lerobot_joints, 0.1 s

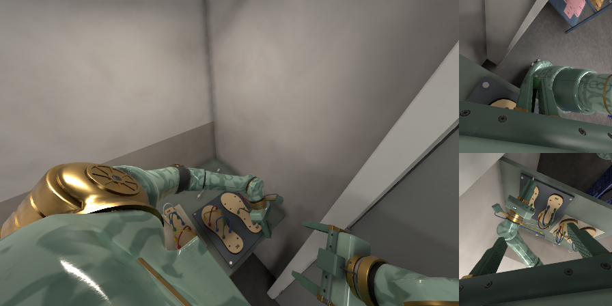R joints 75 32 -90 134 71 -68 7, 310 37 305, 18 63 -76, -83 -32 -46, 100. L joints 38 39 -63 79 -108 72 -68, 397 151 63, -14 -60 -79, -91 -25 34, 11. Torso joints 462. Base. Head 46 39. Camera 91 61 707, 54 56 -63, 72 -70 0
{"right_j1.pos": 75.1, "right_j2.pos": 31.7, "right_j3.pos": -90.2, "right_j4.pos": 133.8, "right_j5.pos": 70.8, "right_j6.pos": -68.1, "right_j7.pos": 6.8, "right_grip.pos": 91, "left_j1.pos": 37.7, "left_j2.pos": 38.9, "left_j3.pos": -63.2, "left_j4.pos": 79.4, "left_j5.pos": -108.5, "left_j6.pos": 71.9, "left_j7.pos": -68.4, "left_grip.pos": 10, "t1.pos": 462.2, "forward.pos": 0.0, "left.pos": 0.0, "turn_left.pos": 0.0, "pan.pos": 45.8, "tilt.pos": 39.1}

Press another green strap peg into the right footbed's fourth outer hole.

{"right_j1.pos": 75.1, "right_j2.pos": 31.7, "right_j3.pos": -90.2, "right_j4.pos": 133.8, "right_j5.pos": 70.8, "right_j6.pos": -68.1, "right_j7.pos": 6.9, "right_grip.pos": 91, "left_j1.pos": 38.2, "left_j2.pos": 40.5, "left_j3.pos": -61.2, "left_j4.pos": 79.5, "left_j5.pos": -107.9, "left_j6.pos": 74.0, "left_j7.pos": -55.8, "left_grip.pos": 0, "t1.pos": 462.2, "forward.pos": 0.0, "left.pos": 0.0, "turn_left.pos": 0.0, "pan.pos": 45.7, "tilt.pos": 39.1}
